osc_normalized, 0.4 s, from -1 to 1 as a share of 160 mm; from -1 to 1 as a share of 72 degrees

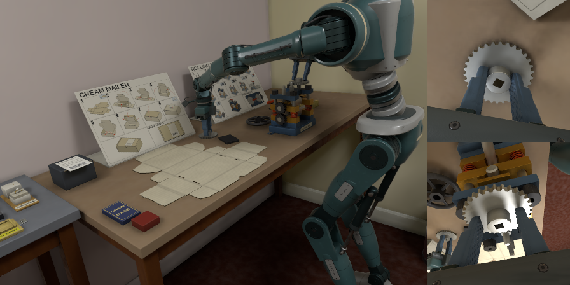R 325 -65 208, 1 42 -91, -100 1 -1, 41. L 601 243 21, -1 0 -100, 35 -94 0, 28. Base. Camera -399 1211 471, 67 -66 -34, -73 -68 -10

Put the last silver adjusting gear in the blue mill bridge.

[0.001, -0.045, 0.087, 0.000, 0.000, 0.000, 0.26, 0.000, 0.000, 0.093, 0.000, 0.000, 0.000, 1.00, 0.000, 0.000, 0.000]
